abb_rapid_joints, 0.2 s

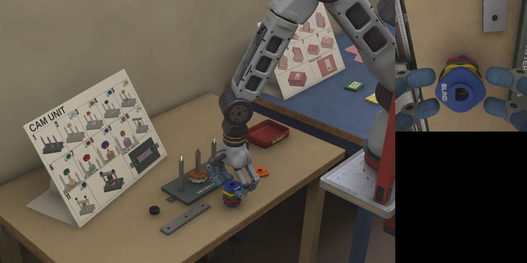R joints -55 33 122 0 25 54, 555 375 831, 0 0 -100, 100 0 0, 48, tips 18 -32 131, 18 32 130, -18 32 130, -18 -32 130. Torso joints 394. Base. Camera -291 1374 1746, 61 -62 -49, -71 -70 1
MoveAbsJ [-54.5,33.4,121.6,0.2,25.3,54.4], vmax, fine, tool0;
g_MoveTo 48.3;
Set_thumb [18.4,-32.2,130.8];
Set_index [18.4,32.1,130.1];
Set_middle [-18.4,31.7,130.5];
Set_ring [-18.4,-31.8,130.5];
Set_torso [393.9];
Set_base [0.0,0.0,0.0];

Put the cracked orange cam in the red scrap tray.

MoveAbsJ [-54.5,32.9,121.6,0.2,25.8,54.4], vmax, fine, tool0;
g_MoveTo 48.2;
Set_thumb [18.4,-32.1,130.4];
Set_index [18.4,32.5,130.1];
Set_middle [-18.4,31.8,131.0];
Set_ring [-18.4,-31.7,130.4];
